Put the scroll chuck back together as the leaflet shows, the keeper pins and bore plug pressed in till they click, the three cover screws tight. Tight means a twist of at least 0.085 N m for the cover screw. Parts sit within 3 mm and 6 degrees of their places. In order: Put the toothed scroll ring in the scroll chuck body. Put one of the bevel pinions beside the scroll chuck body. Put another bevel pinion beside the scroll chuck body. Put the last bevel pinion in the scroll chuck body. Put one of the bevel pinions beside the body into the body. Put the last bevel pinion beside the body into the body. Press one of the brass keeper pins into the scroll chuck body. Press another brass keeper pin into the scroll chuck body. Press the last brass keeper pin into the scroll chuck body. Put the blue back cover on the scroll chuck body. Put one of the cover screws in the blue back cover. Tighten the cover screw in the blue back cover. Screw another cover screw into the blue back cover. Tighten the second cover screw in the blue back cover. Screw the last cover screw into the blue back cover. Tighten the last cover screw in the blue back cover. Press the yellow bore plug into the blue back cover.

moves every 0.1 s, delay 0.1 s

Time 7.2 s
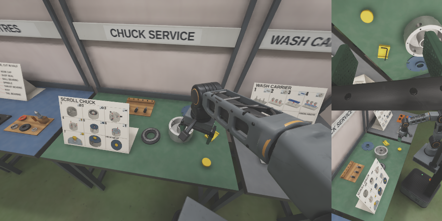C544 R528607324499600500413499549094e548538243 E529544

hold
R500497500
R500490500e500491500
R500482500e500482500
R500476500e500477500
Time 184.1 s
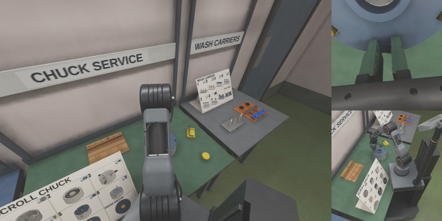C541 R488671389500600500414500448016e492559331 E441541

R490500510
R489500500
R496500489
R504499484
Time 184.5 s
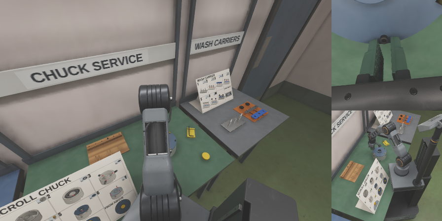C541 R485671392500600500414500449015e490561332 E441541

R508500479
R509500479
R511500488
R511501499
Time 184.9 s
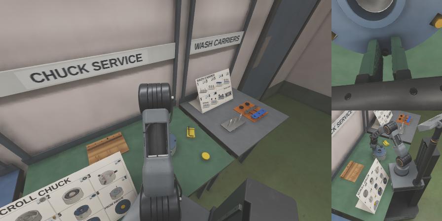C541 R488670386500600501414501449016e491557329 E441541

R504501510
R496500516
R492500521
R491500521
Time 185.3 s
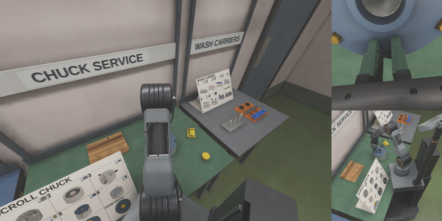C540 R489671388500600499414499448016e493559331 E441541

R492500514
R494499507
R501500495
R505499487
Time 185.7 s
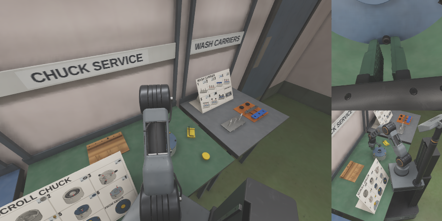C541 R486671392500600499414500449015e491561333 E441541

R505500489
R502500496
hold
R500500500500500500485
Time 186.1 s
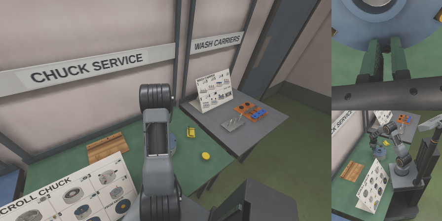C541 R487671389500600500414500449015e492559331 E441541

hold
hold
hold
hold
hold
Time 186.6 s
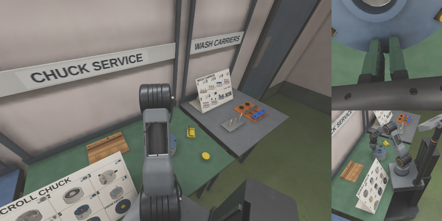C541 R487671389500600500414500449009e492559331 E441541

R500500500500503500500
R500500500500522500500
R500500500500542500500
R500500500500553500500
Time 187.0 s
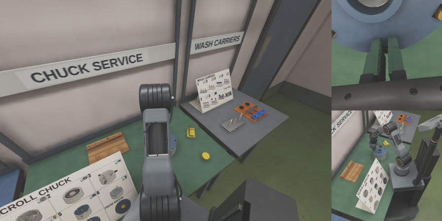C541 R487671389500600500409500459009e492559331 E441541

R500500500500552500500
R500500500500534500500
hold
hold
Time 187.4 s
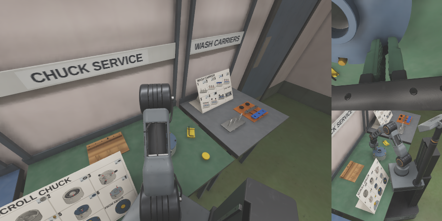C541 R487671389500600500403500523009e492559331 E441541

R499500500500501500500
hold
hold
R499500500500500500510
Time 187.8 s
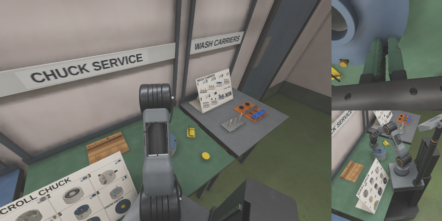C541 R487671389500600500403500526009e491559331 E441541

hold
hold
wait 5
R500498500
R500493500
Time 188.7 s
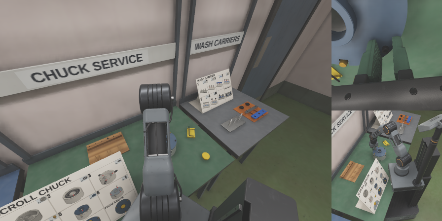C541 R487671389500600500403500526019e492559331 E441541

R498488500500499500505
R485485498500496500500
R468484497500492500500
R451490496500487500500
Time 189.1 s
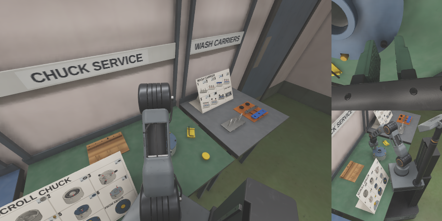C541 R485666389500600500403500523024e490557328 E441541

R441497496500484500500
R436505496500483500500
R435510496500483500500
R436513495500483500500
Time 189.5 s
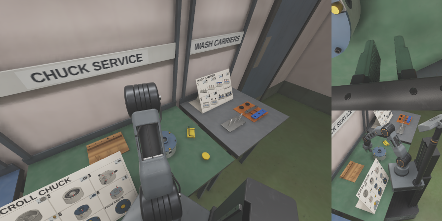C541 R462664387500600500400500503024e480557327 E441541

R436513495500483501500
R437514495500483501500
R437514496500484501500
R436514496500484501500
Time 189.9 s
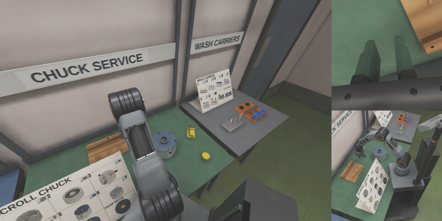C541 R436670385500600500402500478024e467564329 E441541

R438513496500484500500
R444512496500485500500
R453511497500487501500
R467508498500491501500
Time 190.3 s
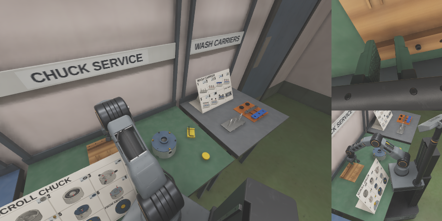C541 R410675383501600500410501457024e453575330 E441541

R480505499500495501500
R491502500
R497501500500499500500
hold
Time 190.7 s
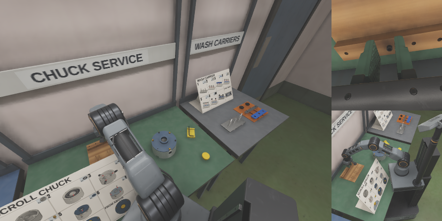C541 R400678382500600500414500449024e448581330 E441541

hold
R499502503
R497505507
R495511511
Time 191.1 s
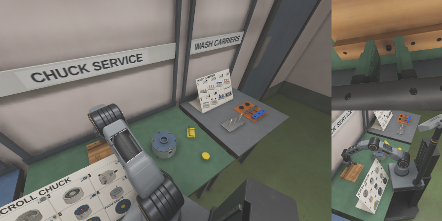C541 R400678382500600500414500448024e448582330 E441541

R493516512
R495516509
R498512504
hold
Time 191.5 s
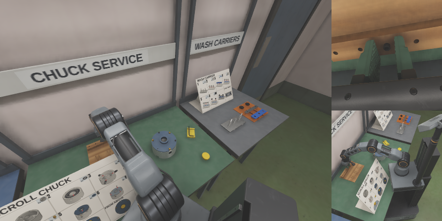C541 R398683386500600499414500448024e446589333 E441541

R500501500
R500501500501500500476
hold
R500501500500500500500
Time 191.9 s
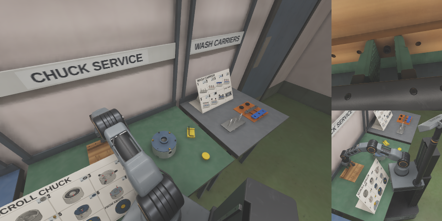C541 R397685387500600500414500448024e446590333 E441541

hold
hold
hold
R501497501
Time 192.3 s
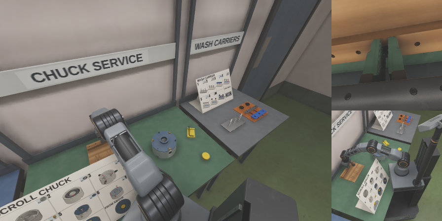C541 R397685387500600500414500448009e446590333 E441541

R501491501
R500486500
R500484500
R500488500
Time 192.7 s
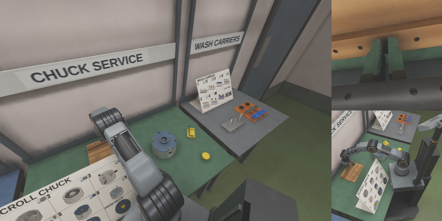C541 R398681387500600500414500449009e446588333 E441541

R500493500
hold
hold
R505499498500499500500
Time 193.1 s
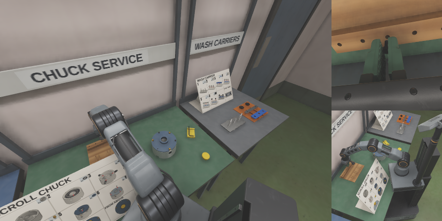C541 R398678387500600500414500448009e447586332 E441541

R513497495500496500500
R527493491500493500500
R539490487500490500500
R550487484499487500500
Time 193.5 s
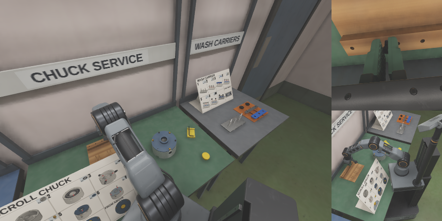C541 R405676384500600500418500443009e450581331 E441541

R558486481499485500500
R561485480499484500500
R561485479500484499500
R561485479500484499500
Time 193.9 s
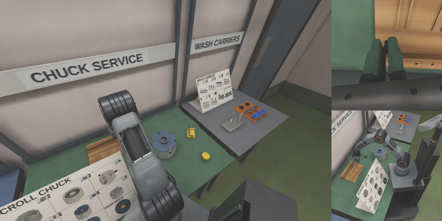C541 R429670376499600500432500426009e462564326 E441541

R562485479499484499500
R562486480499484500500
R562488479499484500500
R562493479499484499500
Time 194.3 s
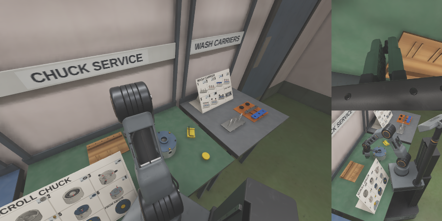C541 R455665368499600500451500413009e476552318 E441541

R562497480500484499500
R555503482500486499500
R547506484500488499500
R533506489499491499500
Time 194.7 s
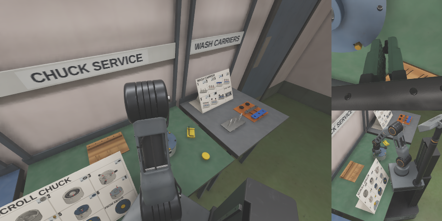C541 R479664360499600500471500404009e488546311 E441541

R520504494499494500500
R509503498
hold
R501500500
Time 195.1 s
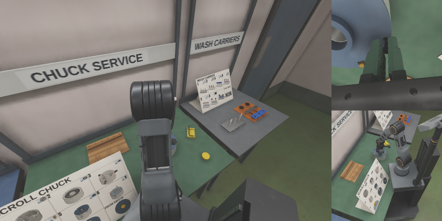C541 R486666357499600500478499402009e492546310 E441541

hold
R500501500
R500504501
R501508501
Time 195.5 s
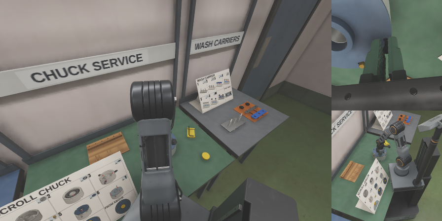C541 R487666357500600500478499402009e492546310 E441541

R501510501
R500510500501504500500
R500506500501522499500
R500502500500542499500
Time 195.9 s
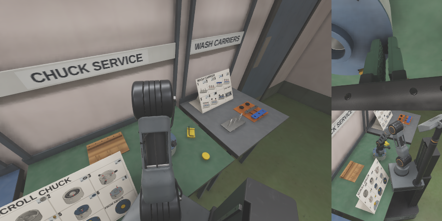C541 R487670357500600500473500404009e492547313 E441541

R500500500500553500500
R500500500500551500500
R500500500500533500500
R500500499500513500500
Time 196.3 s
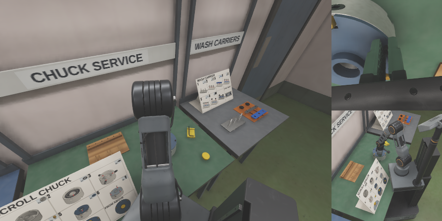C541 R487670357500600500421500438009e491547314 E441541

hold
hold
R500500499500500500510
R500500499500500500507
hold
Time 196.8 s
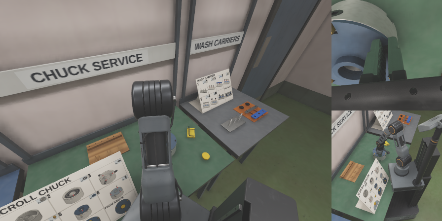C541 R487670357500600500415500448009e492547314 E441541

hold
hold
hold
R501500501
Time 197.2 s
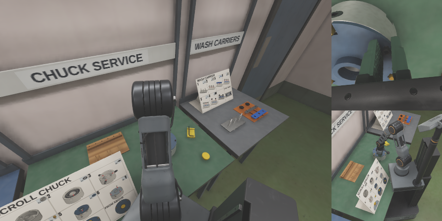C541 R487670357500600500415500448016e492547314 E441541

R503501503
R505502505
R500502510
R494501514
